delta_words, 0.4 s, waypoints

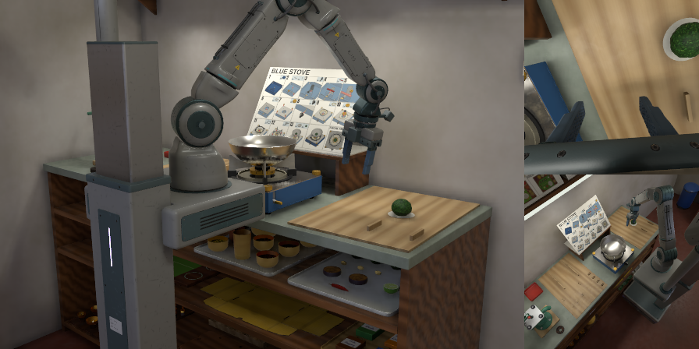R 267 361 1625, -14 98 15, 60 20 -77, 72. Base. Camera 508, 0 23 97, 100 0 0

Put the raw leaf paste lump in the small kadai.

R right 122 down 69 near 49 tipnear 8 cw 2 tipright 7 B500500500
